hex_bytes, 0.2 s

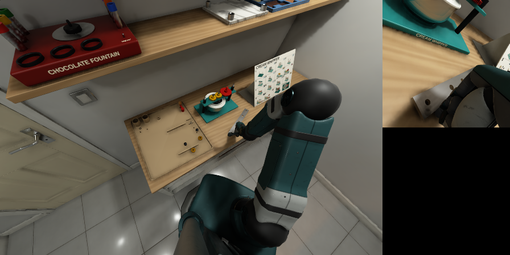R 303 767 415, 0 100 0, 23 0 97, 0, tips 21 44 80, 17 46 124, 6 44 74. Base. Head 27 59. Camera 780, 0 86 51, 100 0 0

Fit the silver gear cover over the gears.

8F085B8008007F478DFFF800800800800800800800800800800800800800800
